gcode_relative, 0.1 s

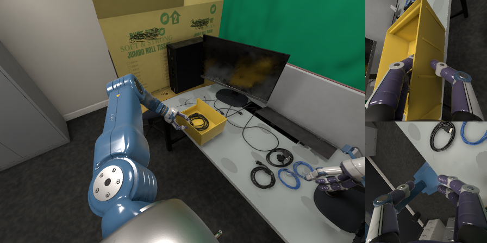R 604 -12 260, -36 36 -86, 64 -59 -50, 46, tips 0 -32 145, 12 31 146, -12 31 146. L 486 560 106, 58 -58 -57, -74 -9 -66, 1, tips 0 16 144, 12 -6 146, -12 2 143. Camera 126 68 770, 38 58 -72, 82 -57 -2

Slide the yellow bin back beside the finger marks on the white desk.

T1 G91 G1 X0.0 Y0.0 Z0.0 A0.0 B0.0 C0.0 S46.4
T2 G91 G1 X-0.2 Y1.7 Z-6.5 A0.0 B0.0 C0.0 S0.0
